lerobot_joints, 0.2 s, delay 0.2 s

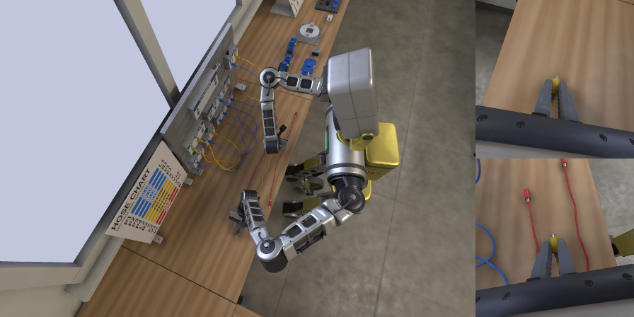R joints 92 12 -124 114 -87 95 22, 276 -161 41, -13 -63 -77, -98 20 0, 12. L joints 91 44 -127 109 -126 90 -30, 414 333 23, 18 62 -76, 96 -28 0, 12. Torso joints 365. Base. Camera 329 456 1155, 11 -39 -91, -99 -14 -6
{"right_j1.pos": 91.9, "right_j2.pos": 12.5, "right_j3.pos": -124.4, "right_j4.pos": 113.5, "right_j5.pos": -86.7, "right_j6.pos": 95.0, "right_j7.pos": 22.0, "right_grip.pos": 10, "left_j1.pos": 90.8, "left_j2.pos": 43.8, "left_j3.pos": -127.2, "left_j4.pos": 109.4, "left_j5.pos": -126.0, "left_j6.pos": 89.7, "left_j7.pos": -29.7, "left_grip.pos": 10, "t1.pos": 364.6, "forward.pos": 0.0, "left.pos": 0.0, "turn_left.pos": 0.0}

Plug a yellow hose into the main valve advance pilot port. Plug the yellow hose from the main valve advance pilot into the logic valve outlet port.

{"right_j1.pos": 101.7, "right_j2.pos": 11.0, "right_j3.pos": -118.0, "right_j4.pos": 120.3, "right_j5.pos": -85.1, "right_j6.pos": 101.1, "right_j7.pos": 10.7, "right_grip.pos": 0, "left_j1.pos": 95.3, "left_j2.pos": 45.7, "left_j3.pos": -127.1, "left_j4.pos": 115.4, "left_j5.pos": -127.2, "left_j6.pos": 90.7, "left_j7.pos": -34.5, "left_grip.pos": 0, "t1.pos": 364.7, "forward.pos": 0.0, "left.pos": 0.0, "turn_left.pos": 0.0}
